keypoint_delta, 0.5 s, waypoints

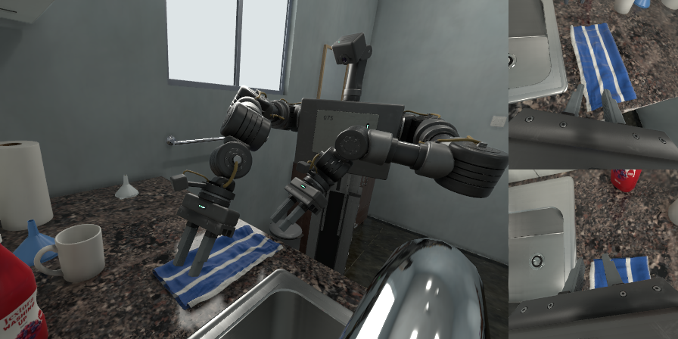R -102 303 369, -30 85 -43, -82 0 58, 33. L 87 304 548, -65 71 -28, -39 0 92, 33. Camera 396, 2 29 96, 100 -7 0

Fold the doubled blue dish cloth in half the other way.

R508510575540498493526499467 L503506488506505535486504529
